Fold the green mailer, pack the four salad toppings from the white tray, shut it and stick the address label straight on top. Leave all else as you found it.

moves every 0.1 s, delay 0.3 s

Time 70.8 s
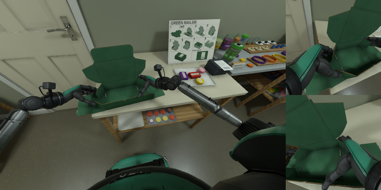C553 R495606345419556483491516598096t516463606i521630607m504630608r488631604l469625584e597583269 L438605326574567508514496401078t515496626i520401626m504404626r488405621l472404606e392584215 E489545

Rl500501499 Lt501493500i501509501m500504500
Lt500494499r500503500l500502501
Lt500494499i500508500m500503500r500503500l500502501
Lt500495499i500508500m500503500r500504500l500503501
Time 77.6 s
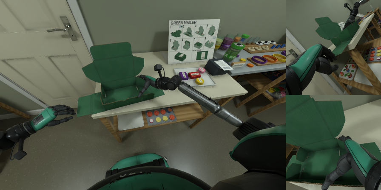C553 R495606345419556484491516598096t516463606i521629607m504630608r488631604l469625583e597583269 L407620307546574549449567446014t515468624i521439625m504438626r488438622l472436609e399586196 E489545

L513507505
L518504507
L520495508
Rt488509505 L520486508i501492502
L518481507i501486504r500499500l500499500
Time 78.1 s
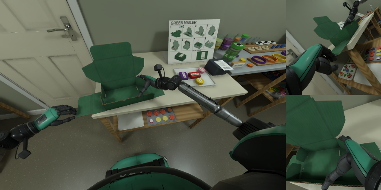C553 R495606345419556484491516598096t516463606i521630607m504630608r488631604l469625583e597583269 L410622308545574549449567446012t515468624i520443624m504438626r488438622l472436609e400587197 E489545

Ri502496503m501499500 L515478508500503499500t500501500i502480505m500496500l500498500
Ri502494504 L513479509500505499500i502478507m499496501l500499500e489494508
Rt492509506i503493506m502497502 L512481511500509499500t500505500i502470506m499490501r500495500l500496500e487494516
Ri503491507m502496503 L512483512501512499500t500501500i502472506m499494501r500499500l501500500e488496523
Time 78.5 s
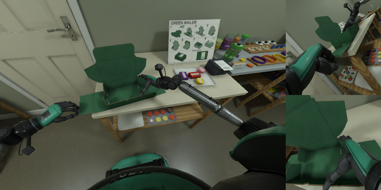C553 R496606346419556484492516598096t513463605i519633604m503633607r488631604l469625583e598582270 L415616310545574549449567446006t515468624i520452620m504441625r488438622l472436609e399587196 E489545

Rm502495503 L512484513501515498500t500505500i502470503m500492501r500495500l500495500
Rt492508506i502490507m501495503 L510482513501516498500t500501500i501486500m501500500r500499500l500499500
Rt492509506i501490506m500495502 L511480512501515498500t500507500i500488499m501495500r500494500l499493500
Ri500490506 L513480512501513499500t500505500i499494499m500497500l500495500
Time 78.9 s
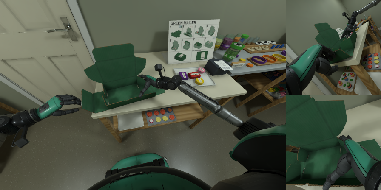C553 R495606345419556484492516598096t513463605i522633605m505632607r488631604l469625583e597582269 L420607313553573543443568454026t515471624i522426627m503433625r488435622l473433609e395585202 E489545

Ri500490506m499496502 L516482513500512499500t500509500i499493498m500493500r500492500l500491500
Rt492508506 L519485513500511499500t500505500i499498499m500496500r500495500l500495500
Ri499491506 L521489513500509499500t500508500i499495499m500492500r500492500l500493500
L522493512500507500500t500503500i499500500m500497500r500497500l500498500e502500522
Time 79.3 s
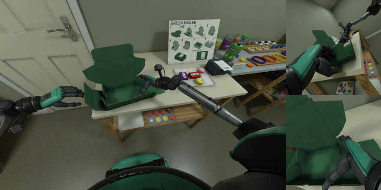C553 R495606345419556484491515598096t515463606i523630606m505630608r488631604l469625583e597582269 L426599318563571532436570469040t515477624i522415626m504429626r488429622l473427609e392584215 E489545

Rm498497501 L523496511500506500500t500507500i499497500m500494500r500494500l500494500e502500518
Ri498491506 L522499509500504500500i499498500
Rm498498501 L522502508500502501500i500499500
Rm499498501 L522504508499501502500i500502500
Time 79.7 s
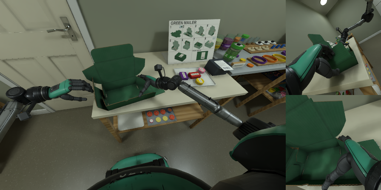C553 R495606345419556484491515598096t515463606i522630607m505630609r488631604l469625583e597582269 L436594323567571522433571478052t515484624i521413625m504421626r488421622l473419609e392584228 E489545

Rt491509505 L521507507499500504500i501504500
L519510506498500506500t500498500i501502501m500501500r500501500
L517512504497500509500i501506501m500503500r500502500l500503500
Rt490509506i499491505m500499501 L514513503496500513500t500496500i500506500m500504500r500503500l500504500
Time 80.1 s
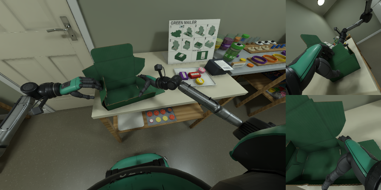C553 R495606345419556484491515598096t516463606i521630607m503629609r488631604l469625583e597582269 L445596326566573520431569479057t515488624i520413625m504418625r488418622l473416609e395585232 E489545

L511514502495500516500t500496500i500505500m500505500r500504500l500504500
Rm501500500 L509514502494500518500i500505500m500504500l500503500
L506513501494500518500t501496499i500502500m500501500r500504500l500503500
L503512501494500518500t501495499i500503500
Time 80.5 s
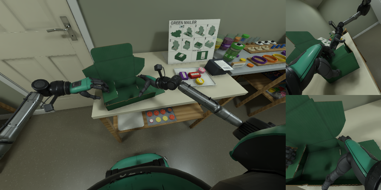C553 R495606345419556484491515598096t516463606i521630607m503630609r488631604l469625583e597582269 L451601327552584516420555476050t515485624i521419625m504420625r488421622l473420609e394583235 E489545

L501510500494500519500t501494499i500504500m501502500r500503500l500503500
L501508500494500519500t500495500m501503500r500502499l500503500
Rt489509506 L500507500494500518500m500503500
L499509500493500519500t499504501i499500500m500500501r499500500l500498500
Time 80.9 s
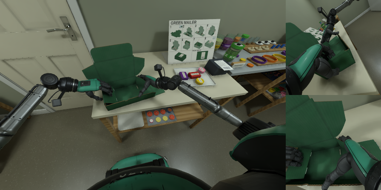C553 R495606345419556484491516598096t516463606i521630607m504630608r488631604l469625583e597582269 L452606327532594510410533472044t515480624i521421625m504421625r488424622l473422609e393580239 E489545

Ri498491505 L497511500493500518500i500503500m500503501r500498500e501490518
Rt489509505 L497511500494500516500i500504500m500505500r500499501
L496512499495500513500i500506500m500508500
Ri499492504m500500499 L495514499496500510500i500507500m500509500
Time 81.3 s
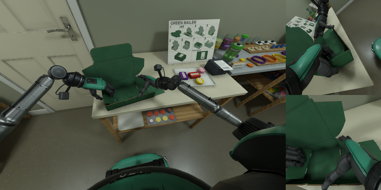C553 R495606345419556484491516598096t516464606i521630607m504630608r488631604l469625583e596583270 L452606328507600503405507471044t515479624i521420625m504419625r487425621l473423609e392576246 E489545

L493514499496500507500i500507500m500509500
Rt488508505 Li500507500m500510500
L492515498i500508500m500510500
Rm500500501 Lm500511500
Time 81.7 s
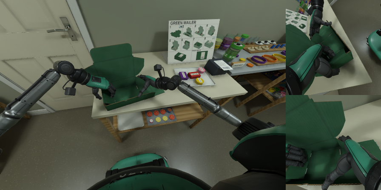C553 R494606345419556484491516598096t516464606i521630607m504630608r488631604l469625583e596583270 L453606328494600500404494471045t515481625i521422625m504420625r488424622l473422609e393573252 E489545

Li500508500m500511500
L492514498i500508500m500512500
L494512499i500507500m500511499
L496509500
Rt490507504i499495503m500499501r500499501l500499502 L497506500
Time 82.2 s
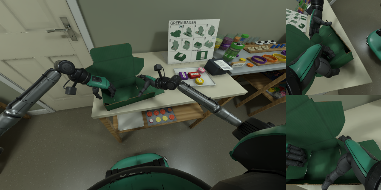C553 R494606345419556484491516598096t516464607i521629607m504630608r488631604l469625583e596583270 L453606328494600499404494471043t515482625i521425625m504423625r488424622l473422609e393573252 E489545

R499505501t497504503i500498502r500494505l502495506 L497504500
R499505502t498507505i500497502m500498501 L497503500
R499504502t499514509i500493504m500496501r500496504 L498503500i499502500
R499502503t497513508i499494503 Lm500505499
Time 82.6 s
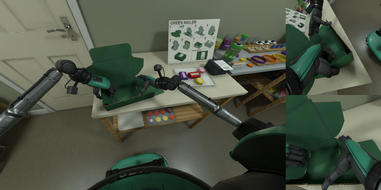C553 R494606345419556484491516598096t516464606i521629607m504630609r488630605l469624584e596583269 L454606328492600498405492471040t515482625i521427626m504426626r488424622l473422609e394573253 E489545

R500502504t496510507i499496503m500499501 Li499499500
R499503504 Li500498500m500503499
R499502502t496505504i500498502m500499501r500499501l500499501 Li500497499m500502499
Rt496507504i500497502m500498501r500498502l500498502 Lt501498499i500497499m499501499
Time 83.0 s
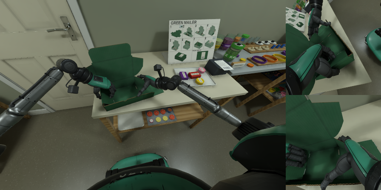C553 R494606346419556484491515598096t520468609i521626609m504626610r488625610l471620589e596583270 L454606328491600498405491471039t515483625i521429626m504428625r488424622l473422609e394573254 E489545

Rt496507504m500498501 Lt501497500i500497500m499500500
R499503501t496508504i500496502m500498501r500498501 Lm500499500
Rm500499501l501499501 Lt501497500i501499501
L499502501m500499500
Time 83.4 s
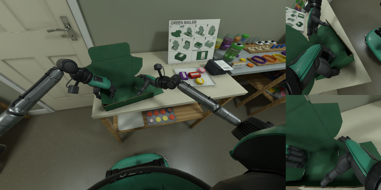C553 R495606346419556484491515598096t519470612i521625610m504626611r488624611l471620590e596583270 L454606328491600497405490471040t515483624i520427625m504429624r488424622l473422609e394573254 E489545

Lm500498501
R499502501500500499500
R499501501498500498500 Lt500497499m500498501
R499498502496500498500
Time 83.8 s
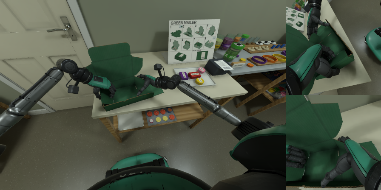C553 R495606346419556484491515598096t519470611i521624611m504624612r488622612l471618591e596583270 L453606328490599497405490471041t515482624i521425626m504427624r488424622l473422609e395573254 E489545

R499496502493499497500 L500501500500500500500t500498500
R500495500493498498500t500499500i500499501r500501500l500501499 Lt500498500
R501496499495496499500t500494497i500502500m500502499r500504497l499503497 Li499500499
R503498498498494500500t500489492i500505497m500505497r500507494l498506494
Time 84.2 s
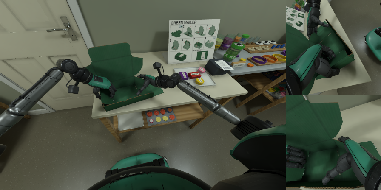C553 R495606346420557482492519598096t516476615i521623611m504624612r488622612l472618591e596582271 L453606328490599497405490471042t516481624i521425626m504425625r488424622l473422609e395573254 E489545

R504500497500492502500t500491494i500503499m500503499r500505496l499504496
R504500497501493503500t500492494i501504497m500504497r500505495l499504495
R504500498501494502500i501502498
R502501498502496501500i501501498r500502498 Lt499497500
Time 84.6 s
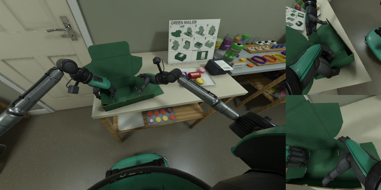C553 R495604346422557474487526596096t515471612i521627610m504627611r488626609l471621588e595581274 L453606328490599497405490471043t515482624i521425625m504424625r488424622l473422609e395573253 E489545

R501503499504498501500
R500505499505499502500
R500505499506499502500 Lt500497500m500501500
R500505499505500502500i500499501
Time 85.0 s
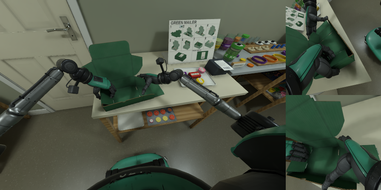C553 R497604345423556468478524595096t515464607i521631606m504630608r488631604l469625583e596580274 L453606328490599497405490471043t515482624i520425625m504424625r488424622l473422609e395573253 E489545

R500504499504500501500i500498501
R500503499i500498502 Lm501502500
Rt496501500i500498502
R500502499501500500500t494501500i500498502
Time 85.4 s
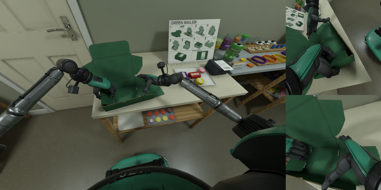C553 R497606345422556472477516596096t517463606i521632605m504631608r488631604l469625583e597581271 L453606328490599497405490471043t515482624i520425625m504424625r488424622l473422609e395573253 E489545

Rt494501501 Lm500502500
Rt493502501 Li501500501
Ri500497502 Lt500498500i501498501m500501500r500498500l500498500
Rt492502501 Lt500499500m500500499
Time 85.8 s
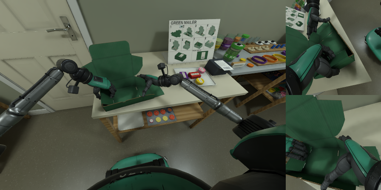C553 R497606345422556473477514596096t518463605i521631606m504631608r488631604l469625583e597581271 L453606328490599497405490471042t515482625i520425625m504424626r488424622l473422609e395573253 E489545

L501500500i500499500
Rt492502501 L502499501t500503500i500496500m500496500r500496500l500496500
L503498501t500501500i499500500m500498501r500499500l499500500
Rt492502501 L503498501t501504500i500497500m500494501r500497500l500497500
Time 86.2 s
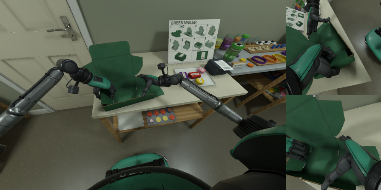C553 R497606345422556473477515596096t517463605i521630607m504631608r488631604l469625583e597581271 L453606328490599497405490471043t515482625i521423626m504424625r488423622l473421609e395573254 E489545

Rt494503503i500498501m500498502r500498502l500499502 L502498501l500498500
R500503500t497504504i500497502m500499501r500494505l502495506 Lt500502500m500496500
R500503501501499501500t498505504m500499501 Lt500501499i500498499m500499499
Rm500499500 Lm500501499
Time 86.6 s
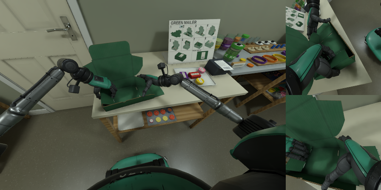C553 R497606345422556473477515596096t517463606i521630607m504631608r488631604l469625583e597581271 L454606328490599497405490471050t515486625i521421626m504420626r487420622l472419609e395573254 E489545

R499502502501499500500t497505504r500498502
R499502502500499500500 Li500499500m500501500
R499502502
R499502502500499500500t496506503i500497502 Li500500501
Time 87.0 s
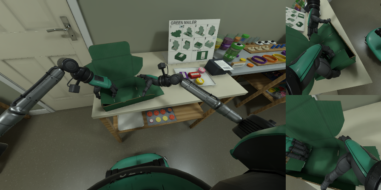C553 R497606345422556472476515596096t519463606i521629607m504629609r488625609l471620590e597581271 L455605328490599497405490471055t515489624i521419625m504418625r487419622l473416609e395573254 E489545

Rt496506504m500499501
R500501501501499500500 Lt500498501
hold
Ri500498502r500499500
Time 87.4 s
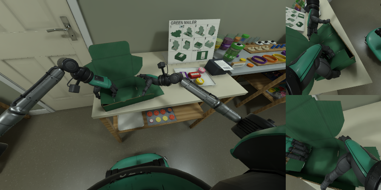C553 R497606346422555471475516596096t519464607i521628608m504628609r488624610l471619590e596581272 L455605328490599497405490471056t515489624i521418625m504418625r487419622l473416609e395573254 E489545

Rr500499501l500499500 Lt499498500
Ri500497502
Rt496505503m500499501 Lt500497500i500501500r500503500l500503500
Lt500493499i500504499m500502500r500505500l500505500
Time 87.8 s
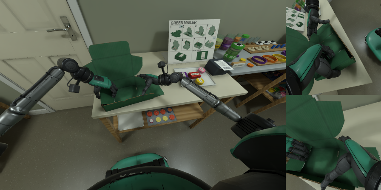C553 R497606346422556470475516595096t519466609i521628608m504627610r488624610l471619590e596581273 L455605328490599497405490471055t515488625i521418626m504418625r487419622l473416609e395573254 E489545

hold
Lt500492499i500505500m500502500l500503500
Rr500499500 Lt500494500i500503500m500503500r500502500l500503500
Lt500497500i500502500m500502500
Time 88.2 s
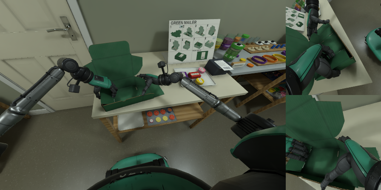C553 R497605346422556470475516595096t519466609i520627609m504627611r488623611l472616593e596581272 L455605328490599497405490471053t515487624i521420625m504419625r487422622l473420609e395573254 E489545

R499503500 Lt500498500i500501500
hold
R499503499 Lt500498500i500499500
R498503499i501498502 Lt500498500
